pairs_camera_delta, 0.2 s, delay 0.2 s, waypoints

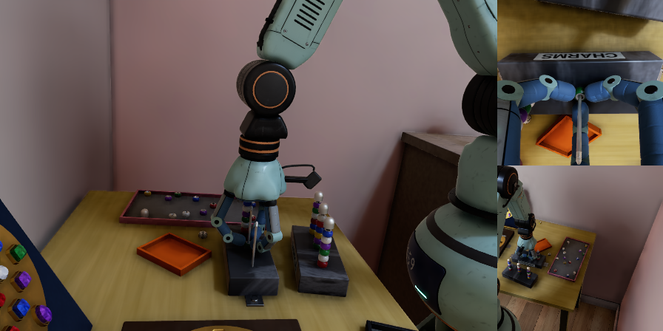R 2 128 588, -8 95 30, -41 24 -88, 13, tips 0 -14 133, 12 7 132, -13 8 133. Base. Camera 1150, 9 -95 -29

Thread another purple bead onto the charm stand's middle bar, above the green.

position x=+0 y=+0 z=+0 rotation rx=+0.0 ry=+0.0 rz=+0.1 grip=+6 thumb thumb_x=+0 thumb_y=-2 thumb_z=+0 index index_x=+3 index_y=+2 index_z=+0 middle middle_x=-2 middle_y=+1 middle_z=+0 | base forward=+0 left=+0 turn_left=+0.0
